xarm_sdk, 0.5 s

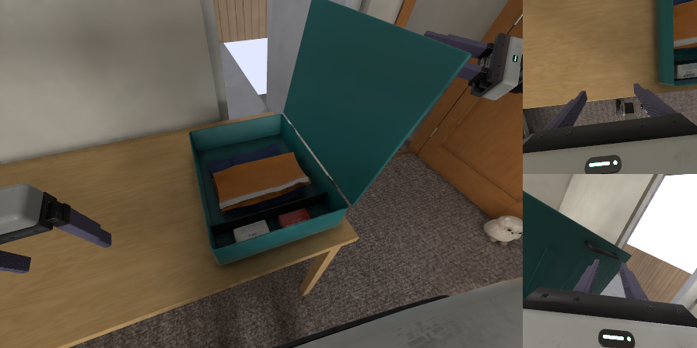R 557 -494 1169, 64 76 12, 69 -64 35, 49. L 364 269 978, 17 2 -99, 10 -99 0, 112. Base. Head -14 49. Camera 146 -19 1335, 64 -16 -75, -25 -97 0
right.set_servo_cartesian([556.7, -494.2, 1168.8, 71.6, -68.3, 156.8])
right.set_gripper_position(326)
left.set_servo_cartesian([363.8, 269.5, 978.3, -180.0, -9.9, 6.0])
left.set_gripper_position(747)
base.move(0.0, 0.0, 0.0)
head.move(-14.3, 48.6)

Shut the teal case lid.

right.set_servo_cartesian([564.6, -479.8, 1169.8, 79.5, -47.8, 147.1])
base.move(-0.1, 0.0, 0.0)
